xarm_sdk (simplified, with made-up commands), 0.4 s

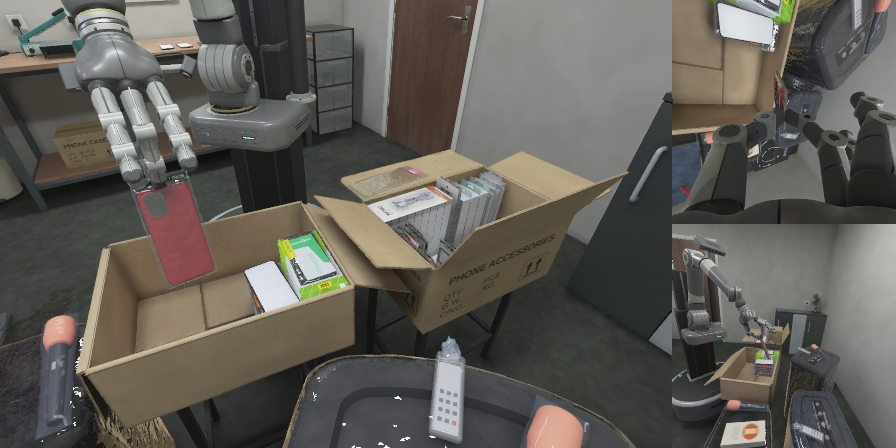R 580 184 856, 35 37 -86, 54 67 51, 0, tips 0 -10 175, 30 95 176, 0 8 178, -30 95 176. Camera 930 546 1075, -78 -23 -58, -27 96 -2
arm.set_servo_cartesian([580.3, 183.9, 855.9, 149.5, 2.1, 139.8])
arm.set_gripper_position(0)
arm.move_thumb(0.0, -10.2, 175.2)
arm.move_index(30.3, 94.9, 176.2)
arm.move_middle(0.0, 8.2, 177.6)
arm.move_ring(-30.3, 94.9, 176.2)

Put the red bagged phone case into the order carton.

arm.set_servo_cartesian([623.4, 117.0, 814.8, 147.2, 0.4, 129.5])
arm.move_thumb(0.0, -0.7, 170.8)
arm.move_index(30.3, 94.8, 176.2)
arm.move_middle(0.0, -6.9, 169.9)
arm.move_ring(-30.3, 94.8, 176.3)
